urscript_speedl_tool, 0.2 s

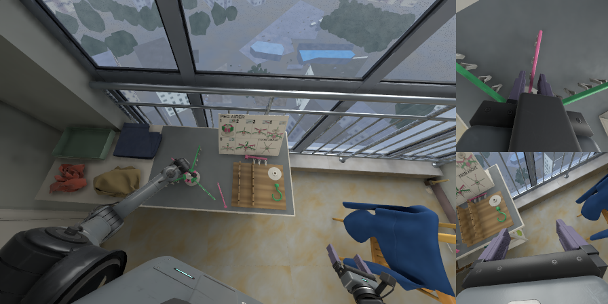R 451 700 -135, 21 73 64, 94 3 -35, 94. L -300 931 290, -30 91 27, 66 0 75, 28. Base. Head 22 67. Camera 1007, 0 92 39, 100 0 0

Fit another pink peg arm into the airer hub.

speedl(in_tool([0.000, 0.000, 0.000, 0.00, 0.00, 0.00]), a=5) # right
rq_move(0) # right
speedl(in_tool([0.037, 0.001, -0.097, 0.00, 0.00, 0.00]), a=5) # left
rq_move(180) # left
set_base([0.000, 0.000, 0.00])
set_head([0.00, 0.00])
